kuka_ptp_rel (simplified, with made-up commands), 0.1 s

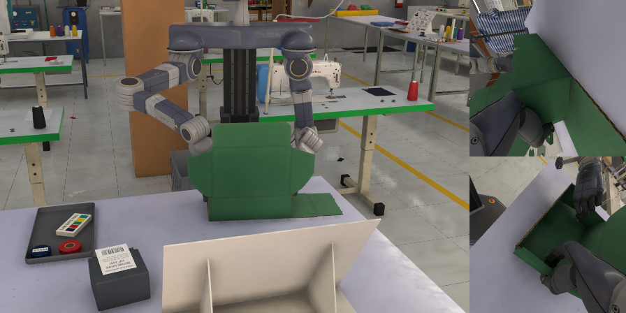R joints 30 81 -99 72 98 -66 -57, 519 -122 34, 7 -33 -94, -8 94 -33, 6, tips 16 37 123, 23 58 123, 6 57 123, -10 43 56, -22 41 51. L joints 84 9 -90 103 46 -46 -110, 531 120 41, 86 8 -51, -10 100 0, 0, tips 18 -40 106, 20 -53 108, 6 -45 63, -10 -43 56, -22 -42 51. Torso joints 648. Base. Camera 1942 -94 732, -93 3 -36, 4 100 0

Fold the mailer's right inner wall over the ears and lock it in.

R: PTP_REL {A1 -0.03, A2 0.13, A3 -0.93, A4 -0.13, A5 0.55, A6 0.80, A7 -0.27}
R: GRIP(0.0)
L: PTP_REL {A1 -0.13, A2 -0.05, A3 0.16, A4 -0.10, A5 0.04, A6 0.01, A7 -0.11}
